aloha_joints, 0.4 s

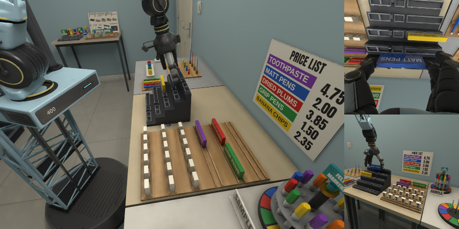R joints -22 16 14 123 -12 31 -69, 537 312 208, 19 8 -98, -41 91 -1, 118, tips 0 -73 176, 30 95 177, 0 69 178, -30 94 176. Torso joints 546. Base. Camera 748 -404 525, -23 76 -61, 96 27 -3
[-0.389, 0.279, 0.240, 2.143, -0.218, 0.536, -1.204, 0.78, 0.000, -0.073, 0.176, 0.030, 0.095, 0.177, 0.000, 0.069, 0.178, -0.030, 0.094, 0.176, 0.546, 0.000, 0.000, 0.000]

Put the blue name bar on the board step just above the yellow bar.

[-0.532, 0.313, 0.228, 2.108, -0.263, 0.546, -1.040, 0.68, 0.000, -0.060, 0.177, 0.030, 0.094, 0.177, 0.000, 0.048, 0.179, -0.030, 0.094, 0.177, 0.546, 0.000, 0.000, 0.000]
